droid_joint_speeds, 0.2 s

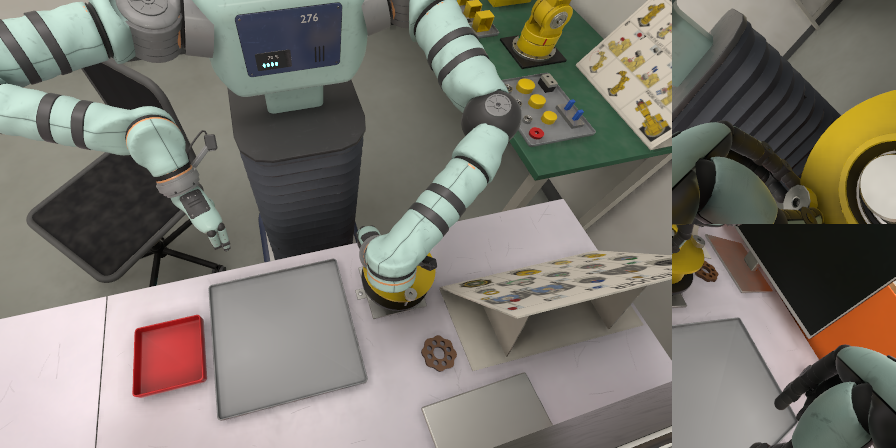R joints 76 86 -80 144 65 -67 89, 379 -199 245, 0 0 -100, 94 35 0, 20, tips 13 17 104, 13 62 106, 6 37 62. L joints 80 29 -85 70 154 -113 -87, 426 79 138, -1 0 -100, 100 6 -1, 19, tips 18 -21 105, 17 -54 105, 3 -53 104. Torso joints 283. Base. Camera 732 -68 832, -49 12 -86, 23 97 1

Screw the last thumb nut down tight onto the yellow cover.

[0.00, -0.01, 0.00, -0.01, 0.00, 0.00, 0.00, 0.75, 0.000, 0.000, 0.000, 0.000, 0.000, 0.000, 0.000, 0.000, 0.000, -0.03, 0.03, 0.03, 0.00, 0.00, 0.08, 0.04, 0.72, 0.002, 0.013, 0.001, 0.000, -0.011, 0.000, -0.001, -0.011, -0.002, 0.000, 0.000, 0.000, 0.00]
